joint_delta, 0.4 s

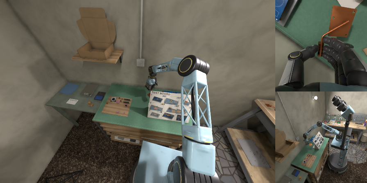R joints -3 59 29 76 -32 52 -98, 821 269 924, 0 -1 -100, -73 68 0, 12, tips 0 -19 175, 30 12 178, 0 17 177, -30 15 178. Torso joints 591. Base. Head 15 48. Camera 17 224 1741, 65 17 -74, 26 -97 0

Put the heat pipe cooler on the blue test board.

R589515553505443511277488t500517493i500491497m500491498r500490496
